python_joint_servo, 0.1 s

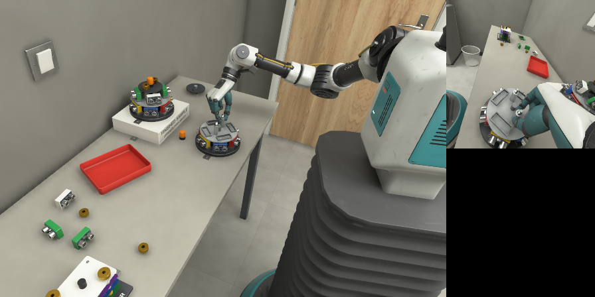R joints 14 48 92 84 -84 -36, 432 -370 94, -18 20 -96, 71 71 2, 3, tips 15 33 124, 16 58 126, 7 45 63, -10 42 56, -22 41 51. Torso joints 378. Base. Camera 350 602 737, 5 -78 -63, -99 -13 7
arm.servo_j([0.238, 0.835, 1.613, 1.457, -1.462, -0.622])
arm.gripper.move(0.003)
arm.move_thumb(0.015, 0.033, 0.124)
arm.move_index(0.016, 0.058, 0.126)
arm.move_middle(0.007, 0.045, 0.063)
arm.move_ring(-0.010, 0.042, 0.056)
arm.move_little(-0.022, 0.041, 0.051)
torso.move(0.378)
base.move(0.000, 0.000, 0.000)

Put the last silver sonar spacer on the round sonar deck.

arm.servo_j([0.238, 0.836, 1.614, 1.458, -1.462, -0.622])
arm.move_thumb(0.016, 0.032, 0.124)
arm.move_index(0.016, 0.059, 0.126)
arm.move_ring(-0.011, 0.043, 0.056)
arm.move_little(-0.021, 0.041, 0.051)
